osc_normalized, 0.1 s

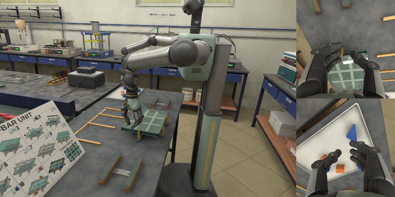R 560 -528 942, 0 1 -100, -65 -76 0, 21, tips 0 -20 145, 23 18 147, 0 19 147, -23 18 147. L 409 373 991, -1 1 -100, 88 -48 -1, 22, tips 0 21 145, 23 -19 147, 0 -19 146, -23 -18 146. Base. Camera 330 1220 1456, 0 -93 -36, -100 -1 3

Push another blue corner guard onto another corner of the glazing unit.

[0.020, -0.070, -0.023, 0.001, 0.001, 0.055, 0.67, 0.000, 0.000, 0.000, 0.000, 0.000, 0.000, 0.000, 0.000, 0.000, 0.000, 0.000, 0.000, 0.000, 0.000, 0.000, 0.000, 0.000, 0.000, 0.66, 0.000, 0.000, 0.000, 0.000, 0.000, 0.000, 0.000, 0.000, 0.000, 0.000, 0.000, 0.000, 0.000, 0.000, 0.000]
